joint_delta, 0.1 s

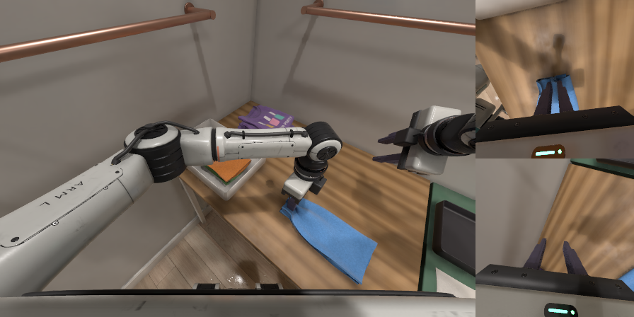R joints 122 86 -122 131 56 -75 -20, 463 -417 941, 57 -23 -79, -74 29 -61, 44. L joints 77 -16 -90 70 80 -86 -47, 362 -174 803, -5 -6 -100, 73 -69 1, 14. Torso joints 315. Base. Head 0 50. Camera 147 0 1279, 64 0 -77, 0 -100 0

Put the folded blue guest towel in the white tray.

R500500500499501500499500 L498497496495499499502492 B500500500
